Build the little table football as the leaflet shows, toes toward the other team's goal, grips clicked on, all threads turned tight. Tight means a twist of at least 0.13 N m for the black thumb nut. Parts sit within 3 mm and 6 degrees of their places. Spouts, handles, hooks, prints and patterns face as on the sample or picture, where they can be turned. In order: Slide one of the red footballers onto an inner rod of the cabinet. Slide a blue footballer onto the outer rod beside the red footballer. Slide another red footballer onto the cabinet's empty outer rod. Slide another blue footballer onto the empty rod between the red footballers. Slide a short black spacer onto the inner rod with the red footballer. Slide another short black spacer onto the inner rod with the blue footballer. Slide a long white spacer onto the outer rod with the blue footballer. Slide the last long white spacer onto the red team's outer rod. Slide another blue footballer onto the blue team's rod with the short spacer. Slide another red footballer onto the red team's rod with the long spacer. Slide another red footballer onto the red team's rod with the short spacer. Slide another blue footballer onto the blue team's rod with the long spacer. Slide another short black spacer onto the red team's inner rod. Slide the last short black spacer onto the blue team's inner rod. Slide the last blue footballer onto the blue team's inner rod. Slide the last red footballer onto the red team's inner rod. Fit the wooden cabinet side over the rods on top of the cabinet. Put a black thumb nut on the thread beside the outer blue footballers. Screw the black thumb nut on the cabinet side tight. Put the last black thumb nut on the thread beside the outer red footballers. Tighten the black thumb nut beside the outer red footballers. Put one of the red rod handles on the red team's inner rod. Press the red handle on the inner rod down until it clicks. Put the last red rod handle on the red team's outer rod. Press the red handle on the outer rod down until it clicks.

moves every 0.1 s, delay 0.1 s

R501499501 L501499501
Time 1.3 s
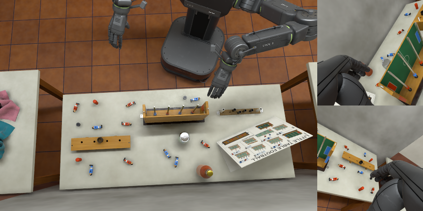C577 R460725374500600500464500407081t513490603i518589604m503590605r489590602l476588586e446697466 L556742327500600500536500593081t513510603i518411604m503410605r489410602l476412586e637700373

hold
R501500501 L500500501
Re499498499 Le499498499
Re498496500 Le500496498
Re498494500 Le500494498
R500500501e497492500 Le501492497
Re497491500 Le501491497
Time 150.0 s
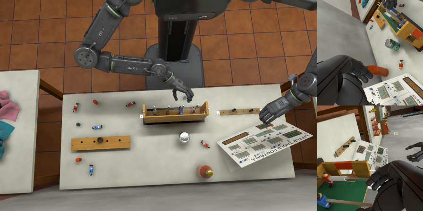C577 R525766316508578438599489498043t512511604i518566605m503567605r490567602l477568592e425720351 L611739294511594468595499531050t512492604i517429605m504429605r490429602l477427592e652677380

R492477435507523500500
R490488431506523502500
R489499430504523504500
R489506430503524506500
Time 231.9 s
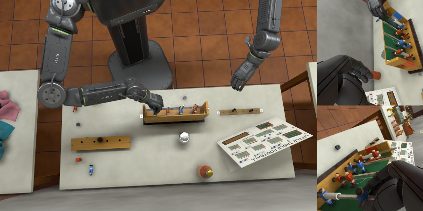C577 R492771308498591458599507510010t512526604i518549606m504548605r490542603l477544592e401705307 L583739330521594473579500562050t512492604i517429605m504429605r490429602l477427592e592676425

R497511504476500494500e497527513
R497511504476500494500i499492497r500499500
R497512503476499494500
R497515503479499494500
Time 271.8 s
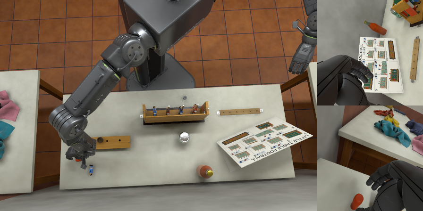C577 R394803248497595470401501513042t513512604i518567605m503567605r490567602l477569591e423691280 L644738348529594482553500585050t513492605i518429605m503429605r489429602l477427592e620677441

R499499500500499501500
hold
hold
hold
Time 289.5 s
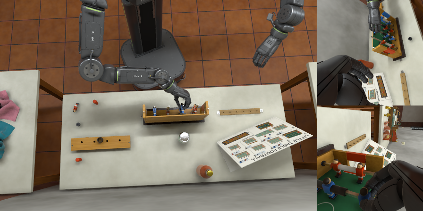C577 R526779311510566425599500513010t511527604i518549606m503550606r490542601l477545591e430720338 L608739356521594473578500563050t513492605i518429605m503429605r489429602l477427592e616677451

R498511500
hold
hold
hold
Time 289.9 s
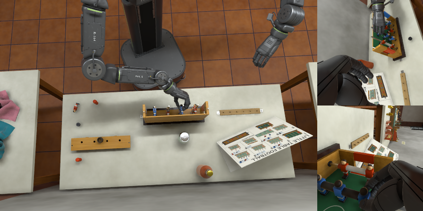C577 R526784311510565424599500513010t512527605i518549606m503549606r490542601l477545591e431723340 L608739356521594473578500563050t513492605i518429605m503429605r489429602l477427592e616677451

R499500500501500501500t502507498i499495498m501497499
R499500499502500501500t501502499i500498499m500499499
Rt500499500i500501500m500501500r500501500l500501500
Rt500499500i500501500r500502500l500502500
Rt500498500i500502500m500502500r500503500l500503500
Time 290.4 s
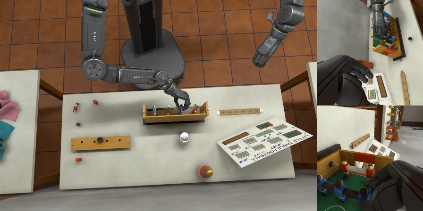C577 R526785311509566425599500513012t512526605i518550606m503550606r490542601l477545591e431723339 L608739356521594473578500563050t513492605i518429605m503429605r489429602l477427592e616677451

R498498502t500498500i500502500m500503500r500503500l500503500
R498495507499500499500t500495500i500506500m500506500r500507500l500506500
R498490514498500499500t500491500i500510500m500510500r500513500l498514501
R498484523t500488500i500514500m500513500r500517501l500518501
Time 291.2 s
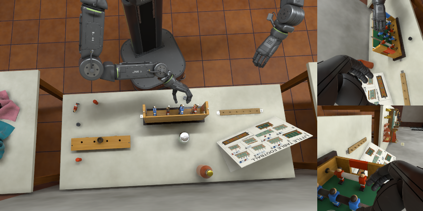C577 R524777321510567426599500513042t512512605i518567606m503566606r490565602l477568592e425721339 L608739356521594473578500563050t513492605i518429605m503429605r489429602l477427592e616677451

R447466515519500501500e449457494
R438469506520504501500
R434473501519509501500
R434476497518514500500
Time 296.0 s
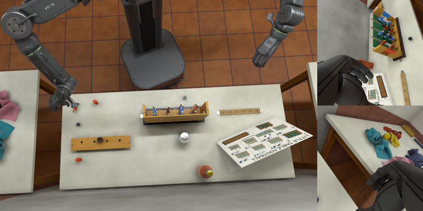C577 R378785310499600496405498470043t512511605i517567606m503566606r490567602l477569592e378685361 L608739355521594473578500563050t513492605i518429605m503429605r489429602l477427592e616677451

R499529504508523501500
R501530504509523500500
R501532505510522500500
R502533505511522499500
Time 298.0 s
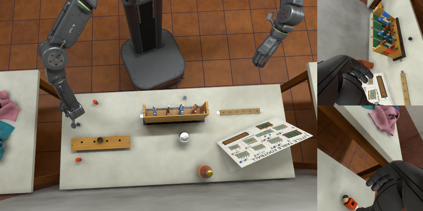C577 R379810314505598520403500524034t513515605i517562606m503562606r490563602l477564592e399707345 L608739355521594473578500563050t513492605i518429605m503429605r489429602l477427592e616677451

R502531507500501501500t500505500i500493500m500494500r500495500l500494500
R501528506t500505500i500493500m500494500r500495500l500494500
R501522505t500505500i500493500m500494500r500495500l500495500
R500513503500500500500t500505499i500493499m500494499r500495500l500495500
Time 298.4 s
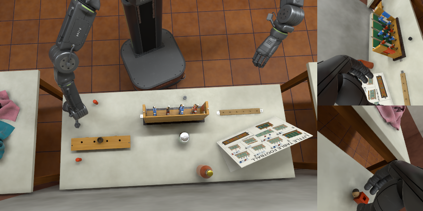C577 R380820315504598520403499524021t513521605i517555606m503555606r490557602l477558592e406716346 L608739355521594473578500563050t513492605i518429605m503429605r489429602l477427592e616677451

R500506502t500505499i500493499m500494499r500495500l500495500
Rt500505500i500493500m500494500r500495500l500495500
Ri500495500m500495500r500495500l500495500
Rt499500500i500499500m501500500r500494500l501494500
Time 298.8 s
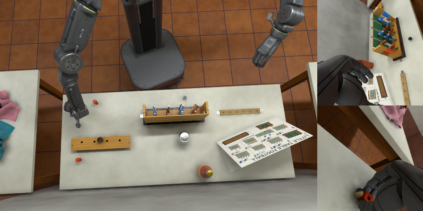C577 R380822316505598521403499524012t513524605i517548606m503549606r490551602l476552592e407718346 L608739355521594473578500563050t513492605i518429605m503429605r489429602l477427592e616677451

Rt501508498i500496498m501499499r500492500l501494500
Rt502516495i500493497m501498498
Rt502520493i500490496m500495498
Ri499490496r500497498l500499500
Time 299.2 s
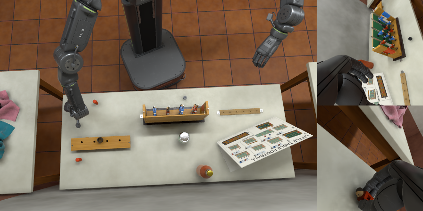C577 R380822316505598521403499524010t513526604i518548606m504549605r490545603l477546592e407718346 L608739355521594473578500563050t513492605i518429605m503429605r489429602l477427592e616677451

Rt501519493i499488495m500494498r500496498l500498500
Ri499487495
Rr500499500
R500497501
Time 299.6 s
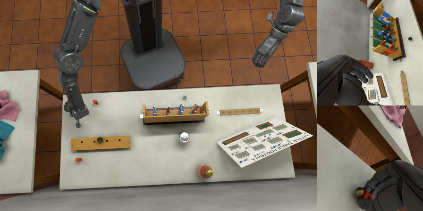C577 R380821316505598521403499524009t513527604i519548606m503549605r489543602l477544592e407718346 L608739355521594473578500563050t513492605i518429605m503429605r489429602l477427592e616677451

R500491501
R502486500498496499500e486478495
R505481498496489496500
R512479495495483494500
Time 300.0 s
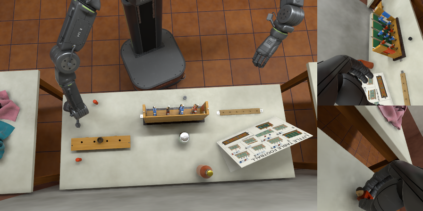C577 R380818315505598519402501520009t513527604i519548606m504549605r489544602l477544592e403712345 L608739355521594473578500563050t513492605i518429605m503429605r489429602l477427592e616677451

R519479493495479493500
R526479490495478493500
R529479489496477493500
R532478487497476494500
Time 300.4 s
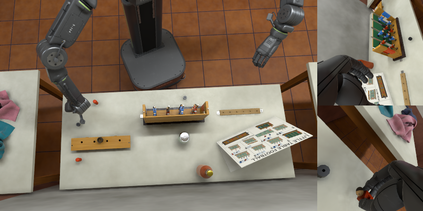C577 R386812313508599515400508499009t513527604i519548606m504549605r489544602l477544592e397704345 L608739355521594473578500563050t513492605i518429605m503429605r489429602l477427592e616677451

R534478487498476494500
R535478487498476495500
R536478488498476495500
R537478488499476495500
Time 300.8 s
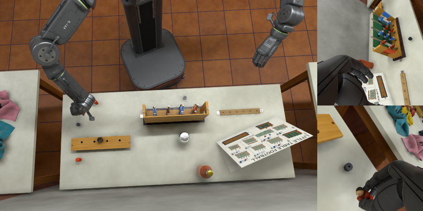C577 R399804308509598515406514468009t513527604i519548606m504549605r489544602l477544592e393697346 L608739355521594473578500563050t513492605i518429605m503429605r489429602l477427592e616677451

R537478488499476495500
R538478488500476496500e500487496
R538479489500476496500
R538479490500476497500
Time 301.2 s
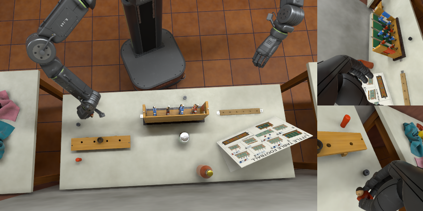C577 R412797303510598518419518444009t513527604i519548606m504549605r489544602l477544592e392693345 L608739355521594473578500563050t513492605i518429605m503429605r489429602l477427592e616677451

R538479491501476497500
R538478492501476497500
R539478492501475497500
R539478493501475498500
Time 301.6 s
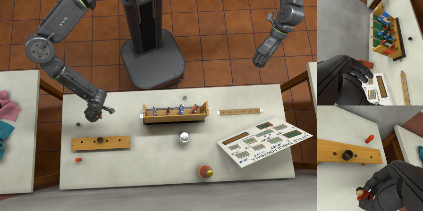C577 R423791301507598521436521426009t513527604i519548606m504549605r489544602l477544592e392691344 L608739355521594473578500563050t513492605i518429605m503429605r489429602l477427592e616677451

R539479493500475498500i498486494m500493496r501499500
R538479494500476498500
R538479495501476498500
R538479495501476499500e512491489
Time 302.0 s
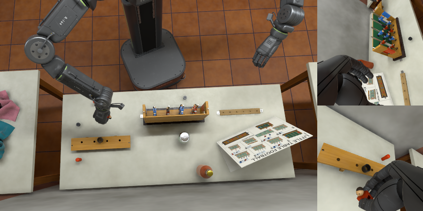C577 R437783298503597523463522410009t513527604i518548606m503549605r490543602l477544592e394688342 L608739355521594473578500563050t513492605i518429605m503429605r489429602l477427592e616677451

R538479496501475499500
R538480497500475500500
R538480498500475500500
R537480499500476500500
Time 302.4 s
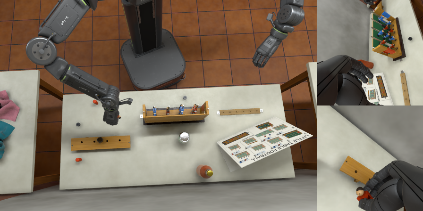C577 R448777297497597524486523404009t513527604i518548606m503548605r490543602l477544592e397686340 L608739355521594473578500563050t513492605i518429605m503429605r489429602l477427592e616677451

R537480499500476500500
R536481501500476500500
R536481501499475500500
R535481502499475500500
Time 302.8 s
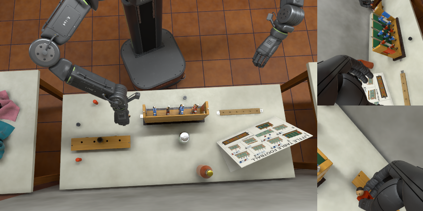C577 R460771296490597522513523404009t513527604i518548606m503548605r490543602l477544592e401684337 L608739355521594473578500563050t513492605i518429605m503429605r489429602l477427592e616677451

R535481503499475500500e516491490
R534482504499476500500e516489490
R534483505498476500500
R533483505498476500500
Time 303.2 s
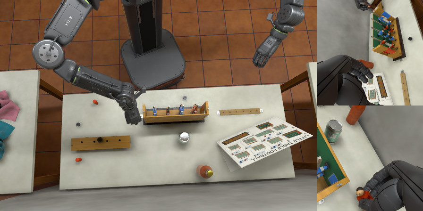C577 R473765297484597516543522412009t513527604i518548606m503548605r490543602l477544592e407680333 L608739355521594473578500563050t513492605i518429605m503429605r489429602l477427592e616677451

R532483506498476499500
R532484507498475499500
R531485507497475499500
R530486508497475499500
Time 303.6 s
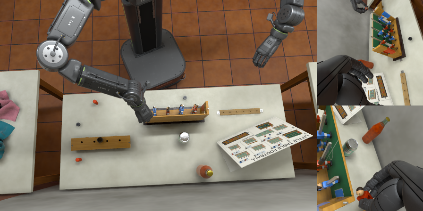C577 R483760299481598509563520425009t513527604i518548606m503548605r490543602l477544592e410678331 L608739355521594473578500563050t513492605i518429605m503429605r489429602l477427592e616677451

R529487508497476499500e515491494
R528488509497476499500e515491494
R527489510496476498500e514492495
R525491511496476498500e514493495
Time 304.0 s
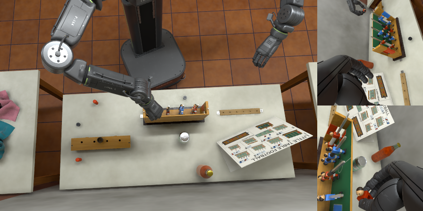C577 R493756301480598500582517445009t513527604i518548606m503548605r490543602l477544592e415676329 L608739355521594473578500563050t513492605i518429605m503429605r489429602l477427592e616678451

R524493511496476497500
R523494511496476497500
R521497511496476496500
R520499512495476496500
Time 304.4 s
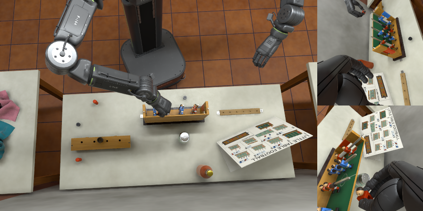C577 R502753304485598489595512472009t513527604i518548606m503548605r490543602l477544592e420674327 L608739356521594473578500563050t513492605i518429605m503429605r489429602l477427592e616677451

R517502512495477495500
R515506511495477494500
R512511510496477493500
R508515508496479493500
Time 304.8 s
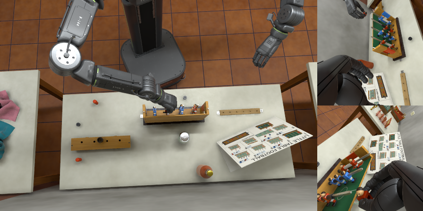C577 R508755307495598481600505498009t513527604i518548606m503548605r490543602l477544592e423675327 L608739356521594473578500563050t513492605i518429605m503429605r489429602l477427592e616677451

R504516506497483494500
R501513504497489496500
R500507502
R499503501499498499500
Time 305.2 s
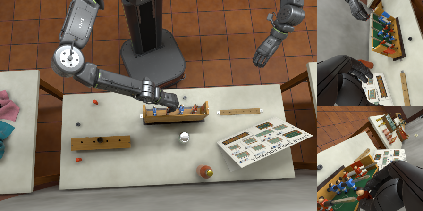C577 R509760308503597478599500514009t513527604i518548606m503548605r490543602l477544592e423678326 L608739355521594473578500563050t513492605i518429605m503429605r489429602l477427592e616677451

hold
R499500501
hold
hold
hold
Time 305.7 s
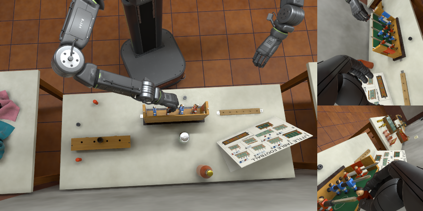C577 R510760308504597478599500514009t513527604i518548606m503548605r490543602l477544592e423678326 L608739356521594473578500563050t513492605i518429605m503429605r489429602l477427592e616677451

hold
R499499502
hold
Rt500519493m501494498r500501500
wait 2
R499501501
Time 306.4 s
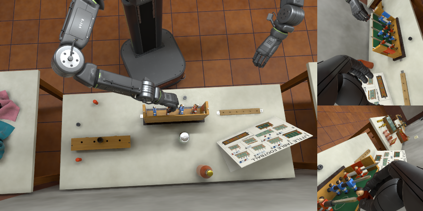C577 R509760309503597478599500514009t513527604i518548606m504549606r490544602l477544592e423678326 L608739356521594473578500563050t513492605i518429605m503429605r489429602l477427592e616677451

R499504502499500498500
R499506502498501497500
R498506503497501497500
R498506502498501498500
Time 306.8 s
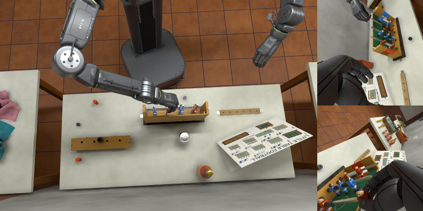C577 R510761309505597476599498514009t513527604i518548606m504549606r490545602l477544592e422680327 L608739355521594473578500563050t513492605i518429605m503429605r489429602l477427592e616677451

R498505502
R499505501
R500505501
R500505501
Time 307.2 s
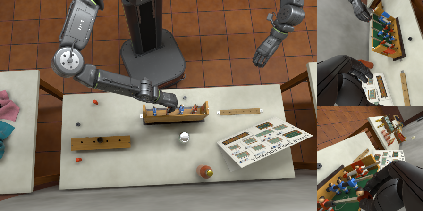C577 R509763309506597475599497513009t513527604i518548606m504549606r490545602l477544592e422681327 L608739356521594473578500563050t513492605i518429605m503429605r489429602l477427592e616677451

R499505501
R499505501
R499505501t502519493m500493496
hold
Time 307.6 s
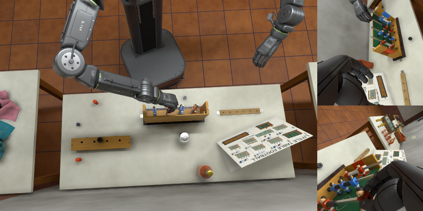C577 R509765309506597475599497513009t512527604i518548606m504549606r490545602l477544592e422683327 L608739355521594473578500563050t513492605i518429605m503429605r489429602l477427592e616677451

hold
hold
R499500502
R499504502495500499500t502516494i499488495r500501501
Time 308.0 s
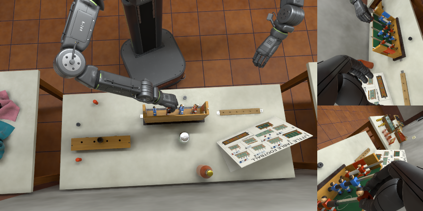C577 R509766309506597475599497513009t513527604i518548606m504549605r490544602l477544592e422683327 L608739355521594473578500563050t513492605i518429605m503429605r489429602l477427592e616677451

R499509503490501499500t502515495m500494497
R499513504484501499500t502514496i499490496
R499513504480502499500t501513496m500495498
R499513504478502498500t501512496r499500500
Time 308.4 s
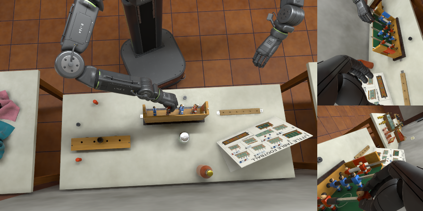C577 R509769309507593464599498513010t513526604i518548605m503549605r490545603l477544592e420690329 L608739355521594473578500563050t513492605i518429605m503429605r489429602l477427592e616677451

R499512504477502498500t502512497i499491497m500496499r500497499
R499513504476502498500i499492497
R498513503476502498500
R499514503476502498500t502511496m500497498
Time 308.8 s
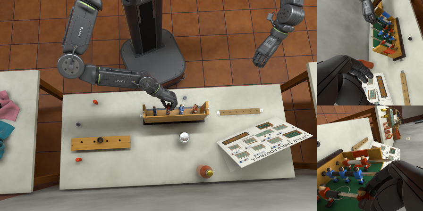C577 R509773310507579439599500511010t513526605i517548605m503548606r490542602l477544592e415707336 L608739356521594473578500563050t513492605i518429605m503429605r489429602l477427592e616677451

R499515502478502498500
R499523502484501498500e504529515
R499530502491501499500t501511497
R499528501
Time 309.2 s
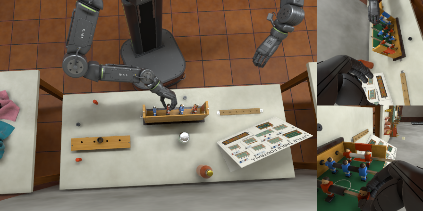C577 R509780310507565425600500509010t514526604i517548605m503548605r490542602l477544592e416717341 L608739356521594473578500563050t513492605i518429605m503429605r489429602l477427592e616677451

R499520501
R498510501
hold
hold
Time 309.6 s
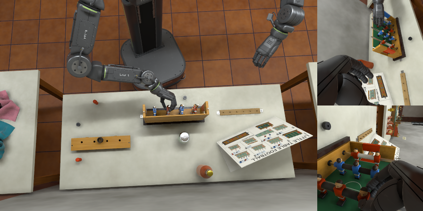C577 R509785310507565424600500509010t514526604i517548605m503548605r490542602l477544592e417721342 L608739356521594473578500563050t513492605i518429605m503429605r489429602l477427592e616677451

Rt500511497
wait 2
R499500500501500500500t500505499i500496499m500498500
R499500500502500500500t501500500i500499500m500499500
Rt500499500i500501500m500501500r500501500l500501500
Rt500499500i500502500m500502500r500502500l500502500
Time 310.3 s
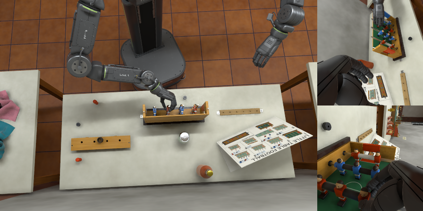C577 R509785310507566425600500509012t513525605i517549606m503549606r490542602l477544592e417720342 L608739356521594473578500563050t513492605i518429605m503429605r489429602l477427592e616677451

Rt500498500i500502500m500503500r500503500l500503500
R499498501t500497500i500503500m500503500r500504500l500504500
R499495506500501500500t500492500i500510500m500509500r500511500l500511500
R499491512500502501500t500488500i500515500m500514500r500520500l499517501
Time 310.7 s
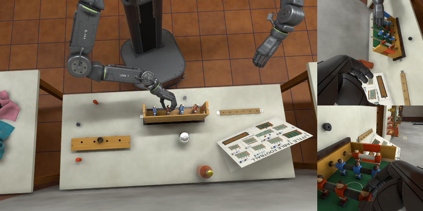C577 R509785310507566425600500509018t513522605i517552606m503552605r490546602l477548592e417720342 L608739355521594473578500563050t513492605i518429605m503429605r489429602l477427592e616677451

R498485520t500486500i501517500m500516500r500523500l499521501
R498481525t500491500m501512500l500514500
R498482525l501509499
R498486520l501504499
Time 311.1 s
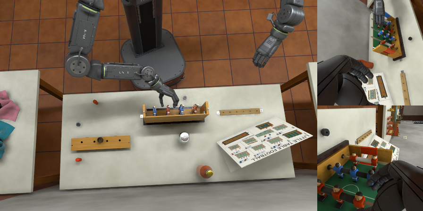C577 R509781315505566425600501507047t513509605i517569606m503568606r490568602l476568593e416719342 L608739355521594473578500563050t513492605i518429605m503429605r489429602l477427592e616677451

R498491513
hold
Rl500501500
hold
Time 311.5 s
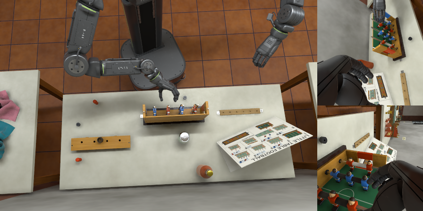C577 R509777320505566425600501507050t513508605i518570606m504571606r490571602l477572592e414719343 L608739356521594473578500563050t513492605i518429605m503429605r489429602l477427592e616677451

hold
R498490506500501501500t500497500i500503500m500503500r500504500l500501500
R495479510501503502500e499492495
R488463504502510503500e496484491
R480452492504516504500l500501500
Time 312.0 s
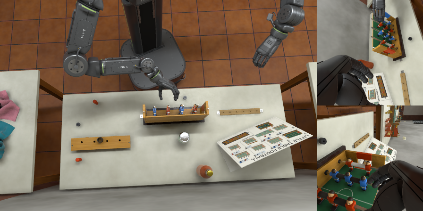C577 R508775322503566425600502506054t513506605i518573606m504573606r490573602l477574592e414718342 L608739355521594473578500563050t513492605i518429605m503429605r489429602l477427592e616677451

R472450476506521504500
R465455463507523504500l500501500
R460464455509524503500l500501500
R456472451510524502500
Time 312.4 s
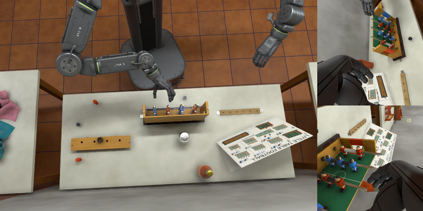C577 R498759314483571432598507483056t513505605i518573606m504573606r490574602l477575592e409708339 L608739356521594473578500563050t513492605i518429605m503429605r489429602l477427592e616677451

R453480450511524500500
R451487450511523499500e480474502
R449495452511523497500
R447502454511522496500
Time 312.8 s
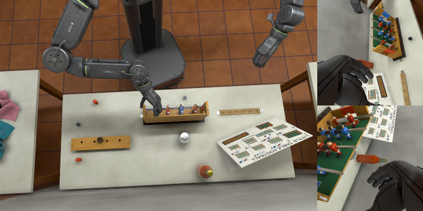C577 R485753300468578446592511461056t513505605i518573606m504573606r490574602l477575592e404702339 L608739355521594473578500563050t513492605i518429605m503429605r489429602l477427592e616677451

R445509457511522494500
R444515460511522493500
R443522464510522492500
R442527468510521491500
